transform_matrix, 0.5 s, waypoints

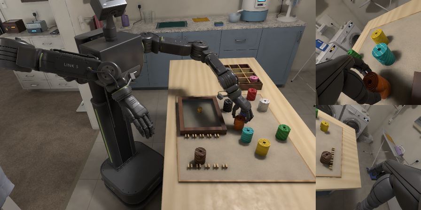R 502 -266 270, 0 0 -100, 100 0 0, 81, tips 13 -10 103, 18 89 104, 3 90 105, -11 90 102, -24 88 86. L 672 211 68, 0 0 -100, -100 -3 0, 45, tips 13 -10 105, 20 -67 105, 5 -67 105, -8 -34 54, -18 -33 49. Base. Camera 903 -594 723, -56 58 -59, 75 66 -7
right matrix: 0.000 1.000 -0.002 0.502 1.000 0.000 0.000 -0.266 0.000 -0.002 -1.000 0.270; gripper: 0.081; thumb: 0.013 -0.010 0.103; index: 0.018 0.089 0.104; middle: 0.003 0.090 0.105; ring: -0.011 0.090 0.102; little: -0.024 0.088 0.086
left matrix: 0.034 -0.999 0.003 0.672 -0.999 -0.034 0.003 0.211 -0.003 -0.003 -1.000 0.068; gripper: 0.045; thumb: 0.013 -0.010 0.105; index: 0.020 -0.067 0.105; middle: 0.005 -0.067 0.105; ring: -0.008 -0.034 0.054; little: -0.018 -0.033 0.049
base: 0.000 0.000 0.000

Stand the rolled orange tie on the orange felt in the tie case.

right matrix: 0.000 1.000 -0.002 0.503 1.000 0.000 0.000 -0.266 0.000 -0.002 -1.000 0.270
left matrix: 0.034 -0.999 0.002 0.669 -0.999 -0.034 0.003 0.215 -0.003 -0.002 -1.000 0.099; gripper: 0.029; thumb: 0.014 -0.022 0.103; index: 0.020 -0.060 0.104; middle: 0.005 -0.060 0.104; ring: -0.008 -0.034 0.051; little: -0.017 -0.033 0.045
